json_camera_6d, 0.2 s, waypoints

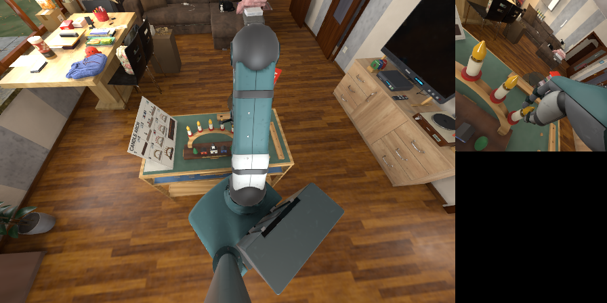R 35 -161 904, 1 50 87, -3 -87 50, 0, tips 8 36 125, 25 55 126, 7 45 70. Base. Camera 1709, 0 -50 -87
{"arm": {"position": [0.035, -0.161, 0.904], "rotation": [-0.999, 0.031, -0.007, -0.031, -0.868, 0.495], "gripper": 0.000, "thumb": [0.008, 0.036, 0.125], "index": [0.025, 0.055, 0.126], "middle": [0.007, 0.045, 0.070]}, "base": [0.000, 0.000, 0.000]}

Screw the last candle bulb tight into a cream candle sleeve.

{"arm": {"position": [0.035, -0.160, 0.906], "rotation": [-1.000, 0.020, -0.012, -0.023, -0.867, 0.497], "gripper": 0.000, "thumb": [0.017, 0.046, 0.121], "index": [0.022, 0.045, 0.122], "middle": [0.007, 0.045, 0.069]}, "base": [0.000, 0.000, 0.000]}
